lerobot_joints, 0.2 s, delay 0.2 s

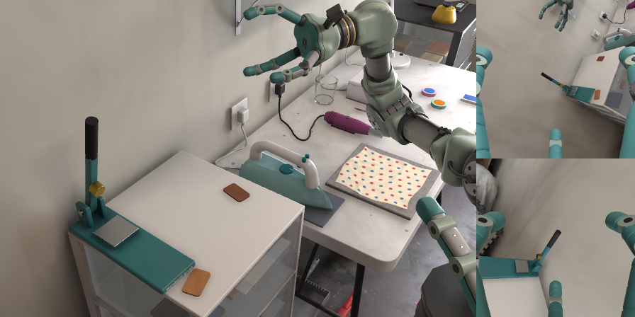R joints 6 72 56 125 -116 81 -107, 411 -448 424, 97 24 -9, 25 -95 17, 121, tips 0 -69 147, 59 34 147, -59 34 147. L joints 66 29 -4 128 -102 90 -130, 366 70 433, 12 -99 -7, -91 -8 -42, 142, tips 0 82 147, 71 -41 147, -71 -41 147. Torso joints 342. Camera 583 337 792, -14 -79 -59, -99 16 1
{"right_j1.pos": 5.5, "right_j2.pos": 72.5, "right_j3.pos": 55.9, "right_j4.pos": 125.3, "right_j5.pos": -116.0, "right_j6.pos": 80.6, "right_j7.pos": -107.5, "right_grip.pos": 85, "right_thumb_x.pos": 0.0, "right_thumb_y.pos": -68.5, "right_thumb_z.pos": 146.8, "right_index_x.pos": 59.2, "right_index_y.pos": 34.1, "right_index_z.pos": 147.0, "right_middle_x.pos": -59.2, "right_middle_y.pos": 34.1, "right_middle_z.pos": 147.0, "left_j1.pos": 66.4, "left_j2.pos": 28.7, "left_j3.pos": -4.0, "left_j4.pos": 127.5, "left_j5.pos": -101.6, "left_j6.pos": 89.6, "left_j7.pos": -130.0, "left_grip.pos": 100, "left_thumb_x.pos": 0.0, "left_thumb_y.pos": 82.0, "left_thumb_z.pos": 146.6, "left_index_x.pos": 71.1, "left_index_y.pos": -41.0, "left_index_z.pos": 146.5, "left_middle_x.pos": -71.1, "left_middle_y.pos": -41.1, "left_middle_z.pos": 146.5, "t1.pos": 341.9}

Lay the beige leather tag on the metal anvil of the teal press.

{"right_j1.pos": 2.4, "right_j2.pos": 70.6, "right_j3.pos": 48.7, "right_j4.pos": 128.0, "right_j5.pos": -129.1, "right_j6.pos": 81.2, "right_j7.pos": -86.4, "right_grip.pos": 65, "right_thumb_x.pos": 0.0, "right_thumb_y.pos": -58.1, "right_thumb_z.pos": 146.8, "right_index_x.pos": 43.5, "right_index_y.pos": 25.0, "right_index_z.pos": 146.8, "right_middle_x.pos": -43.5, "right_middle_y.pos": 25.0, "right_middle_z.pos": 146.9, "left_j1.pos": 66.3, "left_j2.pos": 28.7, "left_j3.pos": -4.0, "left_j4.pos": 127.5, "left_j5.pos": -101.6, "left_j6.pos": 89.6, "left_j7.pos": -130.0, "left_grip.pos": 100, "left_thumb_x.pos": 0.0, "left_thumb_y.pos": 82.0, "left_thumb_z.pos": 146.6, "left_index_x.pos": 71.1, "left_index_y.pos": -41.0, "left_index_z.pos": 146.5, "left_middle_x.pos": -71.1, "left_middle_y.pos": -41.1, "left_middle_z.pos": 146.5, "t1.pos": 341.9}
